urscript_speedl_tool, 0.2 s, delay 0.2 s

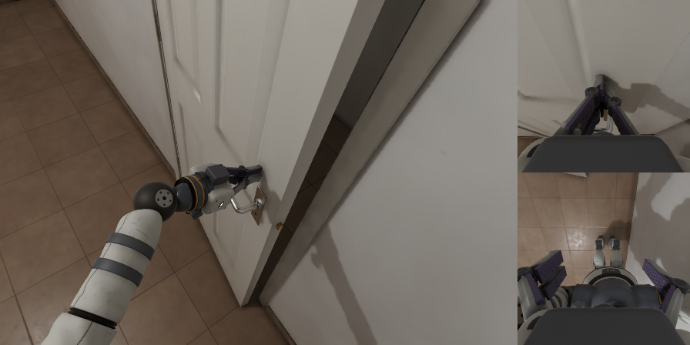R -105 587 -82, 0 100 0, 60 0 -80, 120. L 58 565 368, 74 40 54, 59 0 -81, 0. Camera 1698, 10 83 55, 99 -12 0

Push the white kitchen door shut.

speedl(in_tool([0.000, 0.000, 0.000, 0.00, 0.00, 0.00]), a=5) # right
rq_move(0) # right
speedl(in_tool([0.025, 0.009, 0.148, 0.02, 0.71, 0.03]), a=5) # left
rq_move(255) # left
